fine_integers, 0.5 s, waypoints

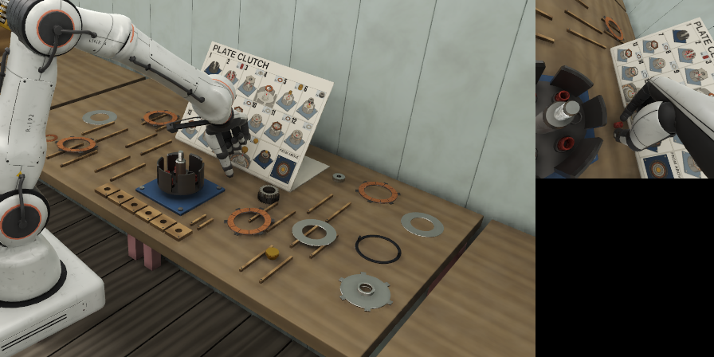R 641 19 31, 22 -17 -96, 63 78 1, 8, tips 22 45 177, 22 87 178, 8 62 105, -14 57 94, -30 55 84. Base. Camera -289 -957 802, 64 57 -51, 70 -71 7
64113,1926,3075,9557,27090,-1252,790,2152,4513,17694,2222,8685,17824,842,6182,10541,-1370,5743,9408,-3046,5535,8446,0,0,0

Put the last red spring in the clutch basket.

64032,1894,2846,9554,27080,-1238,476,2155,4921,17690,2329,8380,17810,809,6167,10504,-1376,5743,9381,-3009,5539,8440,-2,7,0
